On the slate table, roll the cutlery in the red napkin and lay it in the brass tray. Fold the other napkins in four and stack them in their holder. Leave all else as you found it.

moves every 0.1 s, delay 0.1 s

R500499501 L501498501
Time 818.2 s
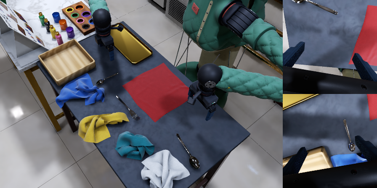C554 R456746493500600500551500414110e438716616 L562735398500600500449500586110e686705397

L500499502
L500499502
R501499502e500500497 Le496493499
Re500498497 Le498490499
Re500496497 Le498488499
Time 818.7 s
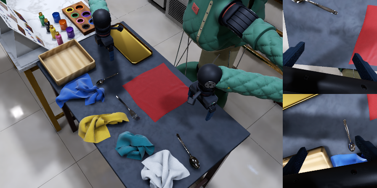C554 R456747493500600500551500414110e438715616 L562735398500600500449500586110e686703397

Re500496496 Le497487498
Re500496497 Le497488498
Re500493497 Le498484499
Re500494497 L501500501e498485499
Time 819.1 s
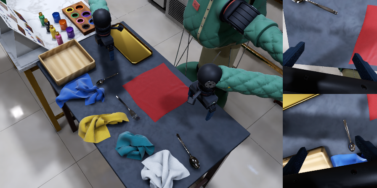C554 R456746493500600500551500414110e438711617 L562735398500600500449500586110e687699397

R500499501e500493497 Le498483499
Re500491497 Le498481499
Re501494497 Le497483499
Re501495497 Le496485498
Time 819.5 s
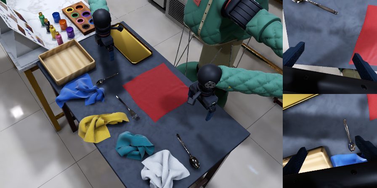C554 R456747493500600500551500414110e438707617 L562735398500600500449500586110e688693397

Re501493497 Le496481498
Re501491497 Le496478498
Re501490497 Le496477498
Re501490497 Le496477498
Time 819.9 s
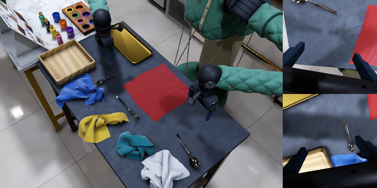C554 R456747493500600500551500414110e438703618 L562735398500600500449500586110e688686398

Re501490497 Le495477498
Re501493496 Le495480498
Re501494496 Le494483498
R500497501e501495496 L500497502e494485498
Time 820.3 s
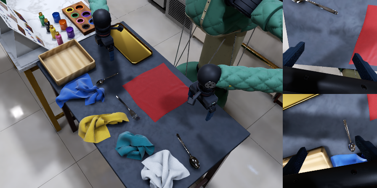C554 R456747493500600500551500414110e439699618 L562735398500600500449500586110e689679398

Re501496496 Le494487497
hold
L501498501
hold
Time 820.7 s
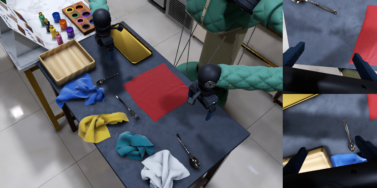C554 R456746493500600500551500414110e439697618 L562735398500600500449500586110e689677397

hold
hold
hold
R501498501 L500498501500502500500
R501498500500500500494 L499498499500504500494
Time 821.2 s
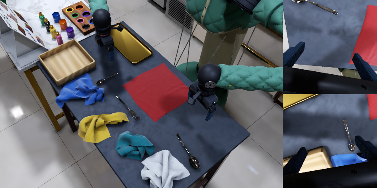C554 R456746493500600500551500414110e439697618 L562735398500600500449500586110e689677398

R501499498 L498499496500508500500
R501499496500499500491 L498499494500512500487
R501499495 L497500493499516500500
R501499495499499500493 L497501492499518500493
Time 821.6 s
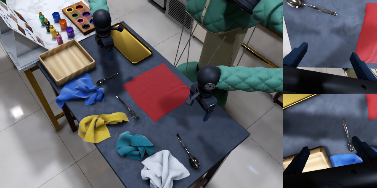C554 R457747491500600500552500415097e439697616 L561735396500600500461500592097e687676397

R501499495499499500500 L497501491500518500500
R500499494500499500494 L496501491500519500494
R500499494500499500500 L496501491500519500500
R501500494500499500493 L496502491500519500493
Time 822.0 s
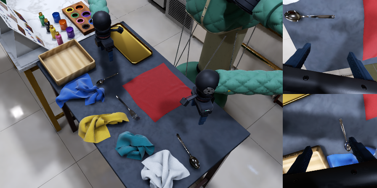C554 R457747488500600500553500415084e439697613 L559737391500600500491500600084e685675396

R501501494500498500500 L497503490500518500500
R501501494500498500494 L497503491500518501494
R501501495 L496503491499519501500
R501501495500499501493 L496504491499519500493
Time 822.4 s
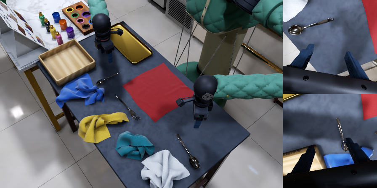C554 R457748485500600500555500416071e439698610 L557739387500600501515500599071e684675396

R500502494 L496505491500519500500
R500503494499499500494 L497505491500518500494
R501503494 L497506491500518500500
R501503494500499500493 L496506491499518500493
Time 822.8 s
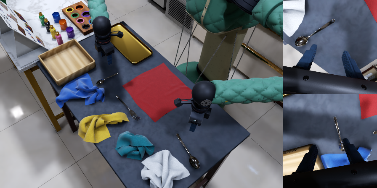C554 R457750482500600500556500417058e440699608 L556742382500600500541500591058e681674395

R501504494 L496507491499518500500
R501505495500499500494 L497508491500518500494
R501506495 L497510491500519500500
R501506494499498500493 L496511490500519501493
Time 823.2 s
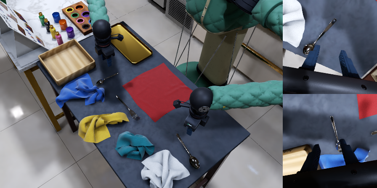C554 R457752479500600500557500418045e440700605 L554746378500600500564499577045e679674394

R501508494 L496513491500518501500
R501510494500499500494 L497516491499518500494
R500514494500499500500 L496521491499519500500
R500518495 L497526492500518500500
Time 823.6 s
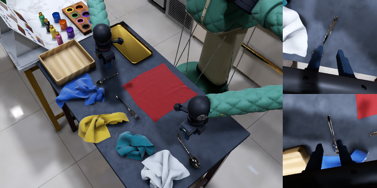C554 R457756476500600500559500419032e441702602 L552753373500600500583500556032e675675393

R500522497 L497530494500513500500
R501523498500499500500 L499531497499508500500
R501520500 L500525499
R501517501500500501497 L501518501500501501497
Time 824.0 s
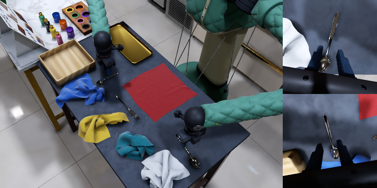C554 R457766474500600500560500420032e442707600 L551766371500600500591500541032e672676392

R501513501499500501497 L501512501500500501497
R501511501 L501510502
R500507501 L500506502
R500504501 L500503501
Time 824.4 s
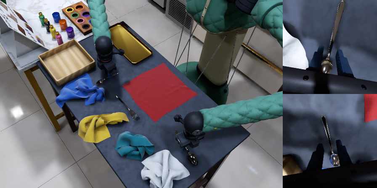C554 R457772475500600500560500420029e443709601 L551772371500600500591500541029e671678391

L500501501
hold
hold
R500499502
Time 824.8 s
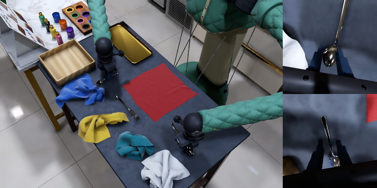C554 R457773474500600500560500420029e443710601 L551773371500600500591500541029e671678391

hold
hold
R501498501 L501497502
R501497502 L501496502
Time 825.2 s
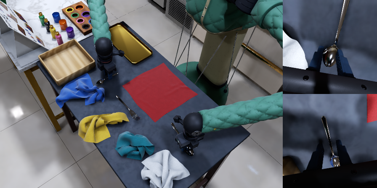C554 R457773475500600500560500420029e443710601 L551773371500600500591500541029e671678391

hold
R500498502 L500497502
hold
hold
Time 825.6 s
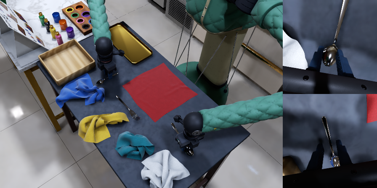C554 R457773475500600500560500420029e443710601 L551773371500600500591500541029e671678391

L500498504
L499497507
L498497512
R501499501 L496496516
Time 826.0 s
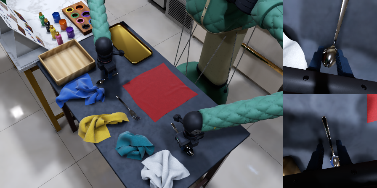C554 R457773475500600500560500420029e443710601 L551772373500600500591500541029e671678391

R501500500 L494497520
R500501500 L493497523e484496496
R500502501 L494498521e484496496
R501502501 L495499518e486496497
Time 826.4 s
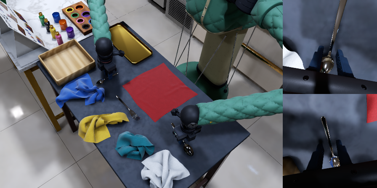C554 R457774475500600500560500420029e443709601 L548772381500600500591500541029e668676391

R501504501 L497503513
R500503501 L498504507
R500500501 L498504505
R501502501 L499505504e489505497
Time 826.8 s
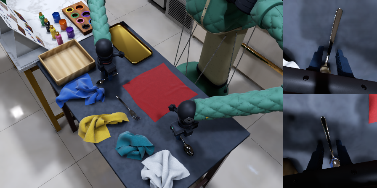C554 R457775474500600500560500420029e443711600 L547774385500600500591500541029e667677390

L499503503e490508497
R501500501 L501502502e491507498
L501500502
hold
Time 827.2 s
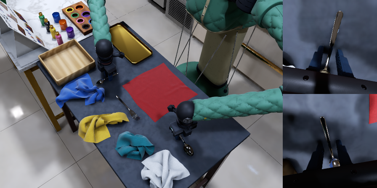C554 R457777474500600500560500420029e443711600 L546776386500600500591500541029e667679390

hold
hold
R500498502500500500471 L500499501500500500471
hold
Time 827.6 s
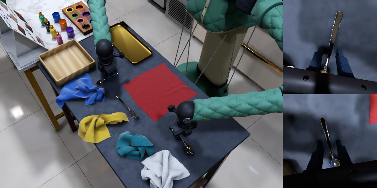C554 R457776474500600500560500420029e443711600 L546776386500600500591500541029e667679390

hold
hold
hold
hold
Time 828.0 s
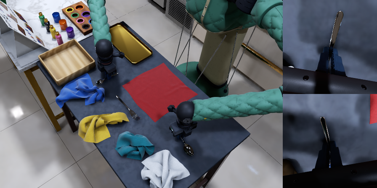C554 R457776475500600500560500420006e443711601 L546776386500600500591500541007e666679390

R501496501500501500500 L501495502
R501492501500502500500 L501491502
R501486501500503500500 L500485503
R502481502500505500500 L499480506
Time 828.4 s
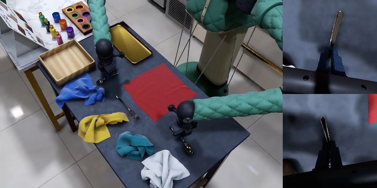C554 R457774475500600500558500419006e443709600 L546774386500600500591500541007e667679390

R504478503500509500500 L498478511
R505478505500513500500 L497479517
R506481507500515500500 L496483527500498499500
R508485508500517500500 L495487535500497499500
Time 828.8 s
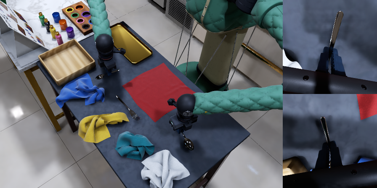C554 R459766476500600500545500411006e442706602 L545766391499600500591501541007e668677390

R510489509500518500500 L495490541500497500500e485495497
R511491510500518500500 L495492544500497500500e483494497
R512492511500518500500 L495493545500497500500e481495496
R511493511500518500500 L494494545500496500500e480497495
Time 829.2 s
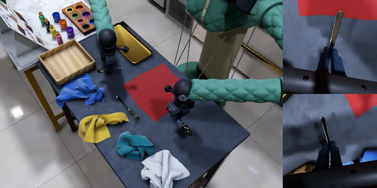C554 R463762479500600500521500402006e442707604 L543763408500600500589500546007e664676390

R512493510500518500500 L494495545501496500500e477494495
R513498510500518499500 L495498545501497500500
R514498510500518500500 L494497543500498500500
R513497510500518500500 L493497541500498500500
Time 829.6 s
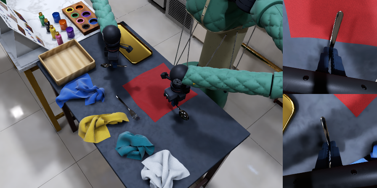C554 R469760483500600500491500400006e442707607 L540762429500600500586500550007e655674388

R514498510500517500500 L494500539500498500500e469496497
R514498510500517500500 L494502539e468496497
R515498510500517500500 L494504538500499500500e468498497
R515498510500518500500 L494506539e464500498
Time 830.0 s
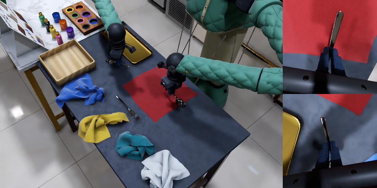C554 R474760487500600500469500405006e442710609 L538763442500600500585500552007e644673387

R516499510500518500500 L494509537500499500500e465502498
R516498510500517500500 L494509533500499500500e466503499
R517498510500517500500 L495509525e471504500
R516499510500517500500 L497509518e478504500
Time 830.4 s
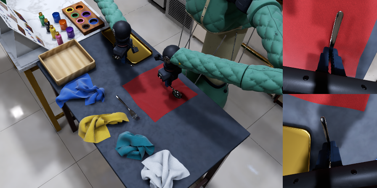C554 R480760490500600500446500416006e442712610 L535767457500600500585500553007e631673387

R514500510500516500500 L499509512
R513499509500514500500 L499507508
R512500508500513500500 L499507506
R511500508500513500500 L499508504
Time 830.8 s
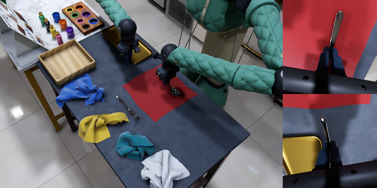C554 R486760494500600500428500430006e442714611 L534771461500600500585500553007e627675387

R510501507500512500500 L500508503
R509501506500510500500 L500506502
R507500505500507500500 L500503502
R505499504499504500500 L500502501
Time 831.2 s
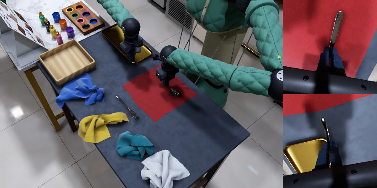C554 R490761496500600501418500443006e443716612 L534774462500600500585500553007e625676387

hold
R501499502500501500500 L501499501
R500499501
hold
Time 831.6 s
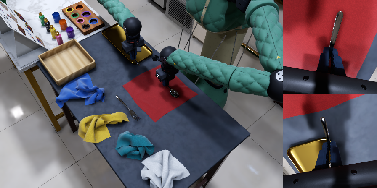C554 R491762497500600500416500445006e443717612 L534775462500600500585500553007e625677387

L500499501500499500513
hold
L500498501500500500500
hold
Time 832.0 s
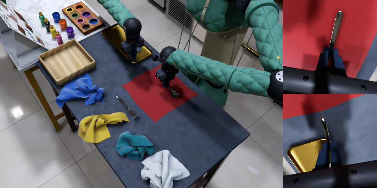C554 R491762497500600500416500445006e443717612 L534775462500600500584500554020e625677387

hold
hold
L501496502
R501498501 L501492501
R502498501 L500486501
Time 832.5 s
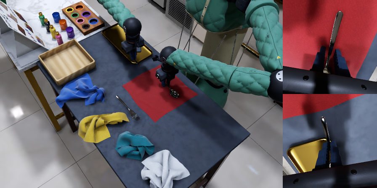C554 R491762497500600500416500445006e443717612 L534774462500600500584500554020e626676387

R503498500 L499481499
R506499498 L494476494e500488501
R509499496 L488476488500499500504
R511499494 L478481481
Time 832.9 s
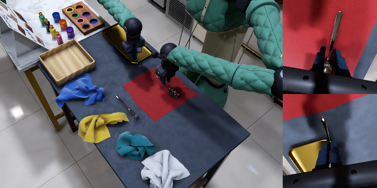C554 R493762496500600500416500445006e443717610 L532766460500600500584500554020e628672387

R512499493 L470487475500498500506
R512500493 L466491472500498500500e482495502
R513500493 L465492472499497500500
R515500491 L463493473
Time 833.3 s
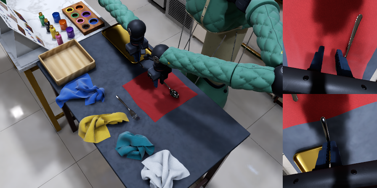C554 R497762492500600500416500445006e444718605 L519762449500600501583500556026e623669388

R516499490 L464496475500498500500
R520500485 L462498477500498501500e471500504
R524500481 L463499480500498501500e469498505
R529500476 L462501482
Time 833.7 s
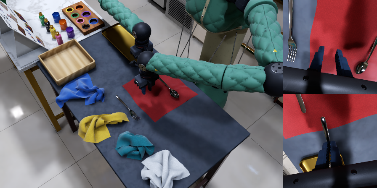C554 R505763486500600501416500445006e447719595 L504761438500600501581500559026e613668389

R531500473 L464503484499499500500
R533501470 L466505486499499500500
R531501471 L471507488
R526502474 L478508491499499501500
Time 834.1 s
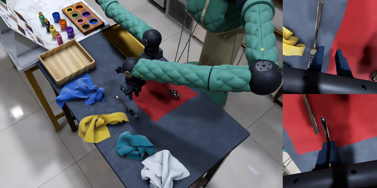C554 R517764474500600501416500445006e452721578 L489763431501600500580499560026e602671391

R519504480 L487509496e483506504
R513507487 L493510498
R509509491 L495511499
R506510494 L498512500500500500500
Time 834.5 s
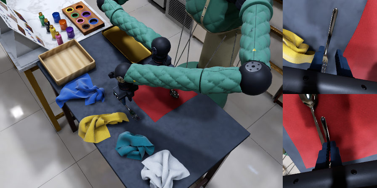C554 R525766466500600501416500445006e457723570 L483768428500600500580500561026e597672392

R505509495 L499510500
R503506497 L500507500
R502503499 L500504501
hold
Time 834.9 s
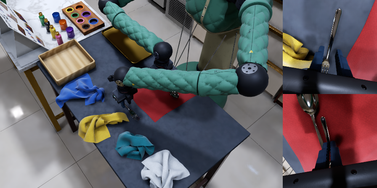C554 R526770464500600500416500445006e458724569 L482772428500600500580500561026e596674392

hold
hold
R500499501 L501499501
R500500501 L501500501
R500502501 L501501501
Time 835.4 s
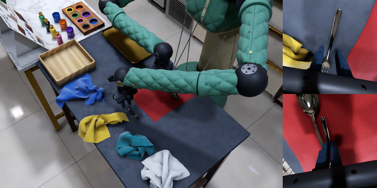C554 R526771464500600500416500445006e458725569 L482773428500600500580500561026e596675392

R500504501 L500502501
R500505501 L500503501
R501506501 L500504502
R501505501 L500503502
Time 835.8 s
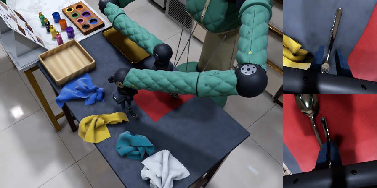C554 R526773463500600500416500445006e458726569 L482775428500600500580500561026e596676392

R500505501 L501502501
R500503501 L501501501
L501501501
hold
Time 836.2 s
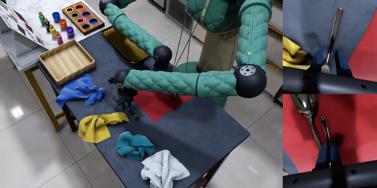C554 R526775463500600500416500445006e459727569 L482776428500600500580500561026e596676392

hold
hold
R500499502500500500510 L500498501500500500474
R500499502500500500508
hold
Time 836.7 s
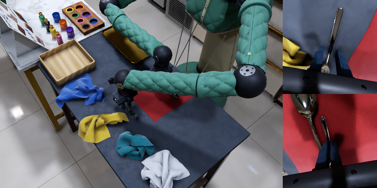C554 R526775464500600500416500445006e458727569 L482776428500600500580500561013e596677393

hold
hold
hold
hold
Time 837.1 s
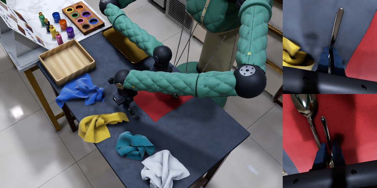C554 R526775464500600500416500445014e458727569 L482776428500600500580500561007e596676393

hold
hold
hold
hold
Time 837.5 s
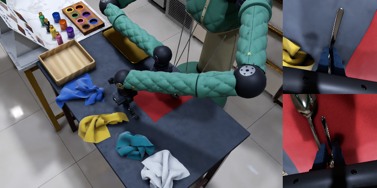C554 R526775464500600500416500445014e458727569 L482776428500600500580500561007e596676393

R501495501 L501496502
R501491501 L501492502e494497502
R500485502 L501486501e497497501
R499479504500500500503 L502481502e498495501
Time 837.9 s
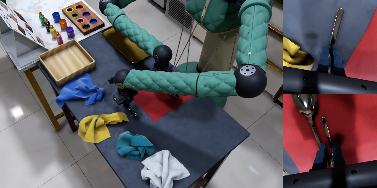C554 R526772464500600500416500445014e458725569 L482774428500600500580500561007e596675392

R496474511 L505476504
R493471520500500500511 L509472506
R489474532 L514474508
R487481541500499500507 L519480511500499500500
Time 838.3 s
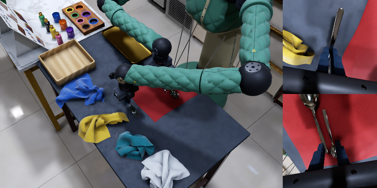C554 R524763469500600500416500445025e454720575 L485765429500600500580500561007e601670392

R486486546 L524487514
R487489547500499500505 L529491517e514499497
R490494541 L534496521e516497497
R492496536500500500504 L539498525
